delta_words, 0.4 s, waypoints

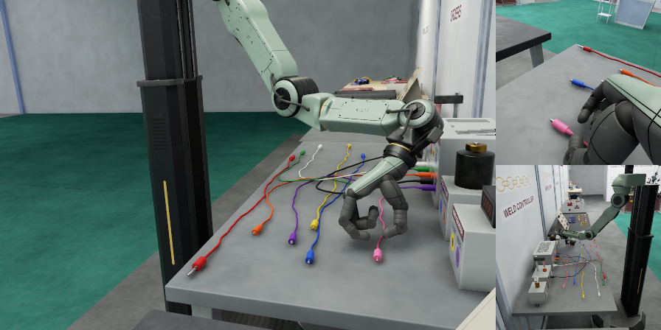R 224 344 703, 3 89 -46, -99 8 9, 10, tips 23 35 129, 23 76 130, 8 52 90, -14 49 80. Base. Camera 364, -1 25 97, 100 5 0

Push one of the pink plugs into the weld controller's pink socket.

R down 22 near 12 cw 1 tipright 1 open 1t500500500i499501500m500500500r500500500 B500500500
